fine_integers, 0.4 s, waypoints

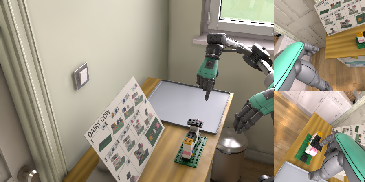R 395 -264 232, 0 0 -100, 45 89 0, 54, tips 15 0 125, 15 94 126, 6 44 74, -10 40 66, -22 39 59. L 349 95 346, 0 0 -100, -100 0 0, 96, tips 15 12 123, 21 -106 124, 4 -106 125, -13 -107 122, -28 -104 102. Base. Camera 691 751 909, 1 -84 -54, -100 2 -5
39466,-26426,23198,7309,30517,-14,5432,1520,-30,12471,1520,9417,12568,616,4385,7425,-984,4027,6577,-2162,3876,5924,34887,9507,34645,22221,-22200,-14,9600,1510,1201,12308,2107,-10571,12421,399,-10626,12528,-1252,-10686,12156,-2814,-10441,10219,0,0,0

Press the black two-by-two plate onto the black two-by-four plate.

done
